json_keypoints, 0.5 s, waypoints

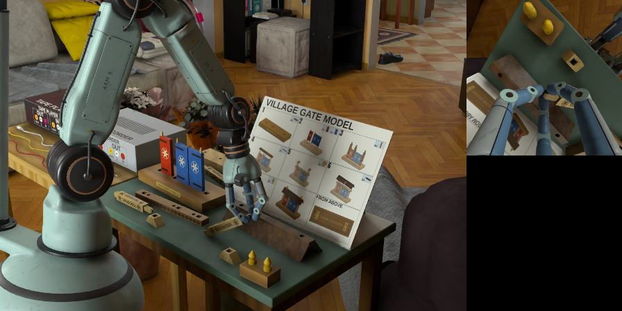R 271 -224 93, 0 -24 -97, -4 97 -24, 9, tips 0 -11 146, 13 6 146, -12 5 146. Base. Camera -877 -978 812, 76 53 -38, 57 -82 -1
{"arm": {"points": [271.8, -195.2, 209.3, 271.8, -238.2, 96.4, 270.8, -209.9, 89.4], "thumb": [0.0, -10.8, 145.8], "index": [12.5, 6.0, 146.3], "middle": [-11.9, 5.4, 146.0]}, "base": [0.0, 0.0, 0.000]}

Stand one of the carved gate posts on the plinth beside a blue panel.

{"arm": {"points": [271.9, -167.7, 276.8, 271.1, -155.8, 157.0, 270.4, -136.1, 160.6], "thumb": [0.0, -10.7, 145.8], "index": [9.3, 5.4, 145.0], "middle": [-8.9, 5.2, 145.1]}, "base": [-0.1, 0.0, 0.000]}
